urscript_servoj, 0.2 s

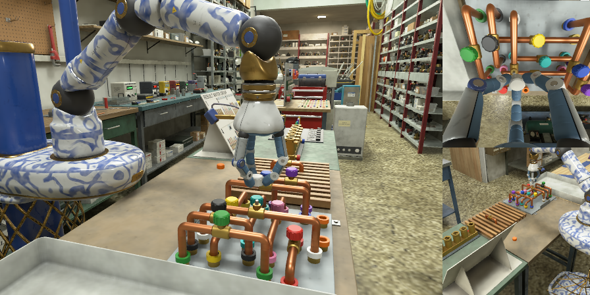R joints 12 49 -8 61 6 71 -80, 629 -167 136, 0 0 -100, 49 87 0, 20, tips 0 -17 146, 17 10 146, -15 9 146. Torso joints 591. Base. Camera 738 -719 338, -30 92 -24, 95 31 -1
servoj([0.2171, 0.8472, -0.1335, 1.0675, 0.1052, 1.2356, -1.3955])
rq_move(218)
set_thumb([0.000, -0.017, 0.146])
set_index([0.017, 0.010, 0.146])
set_middle([-0.015, 0.009, 0.146])
set_torso([0.591])
set_base([0.000, 0.000, 0.0000])

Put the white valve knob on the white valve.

servoj([0.2220, 0.8599, -0.1335, 1.0497, 0.1047, 1.2332, -1.3977])
rq_move(245)
set_thumb([0.000, -0.004, 0.139])
set_index([0.000, 0.000, 0.136])
set_middle([0.002, 0.000, 0.137])
set_base([0.000, 0.000, -0.0004])
